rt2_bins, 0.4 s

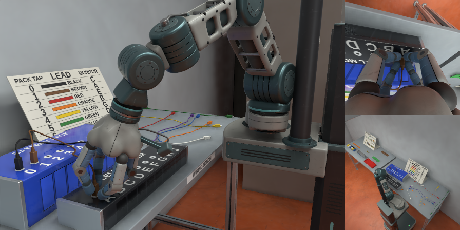R 276 597 76, 35 9 -93, 49 83 26, 18, tips 0 -17 156, 17 0 156, 0 21 158, -21 0 158. Base. Camera -119 1043 360, 45 -87 -23, -89 -46 -1

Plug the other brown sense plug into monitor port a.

0 127 128 130 128 128 128 212 128 125 129 131 128 129 128 128 128 128 128 128 128 128 128
